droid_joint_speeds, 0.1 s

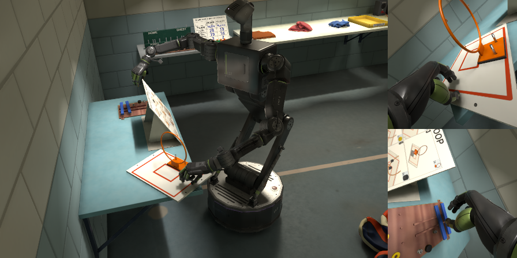R joints 95 118 -102 87 118 -45 -63, 276 -672 899, 17 -19 -97, 96 24 12, 21, tips 15 29 124, 24 65 125, 6 65 125, -10 40 66, -21 39 59. L joints 39 21 -31 54 89 -45 -68, 630 136 738, 27 -31 -91, -57 71 -41, 29, tips 15 -25 124, 24 -69 125, 6 -70 125, -10 -40 66, -22 -39 59. Torso joints 380. Base. Camera 1428 1037 1724, -59 -62 -51, -70 71 -6

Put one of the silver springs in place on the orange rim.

[0.34, -0.18, -0.66, -0.83, 0.50, -0.22, -0.52, 0.78, 0.000, 0.000, 0.000, 0.000, 0.000, 0.000, 0.000, 0.000, 0.000, 0.000, 0.000, 0.000, 0.000, 0.000, 0.000, 0.00, 0.00, 0.00, 0.00, 0.00, 0.00, 0.00, 0.56, 0.000, 0.000, 0.000, 0.000, 0.000, 0.000, 0.000, 0.000, 0.000, 0.000, 0.000, 0.000, 0.000, 0.000, 0.000, 0.000, 0.000, 0.000, 0.00]
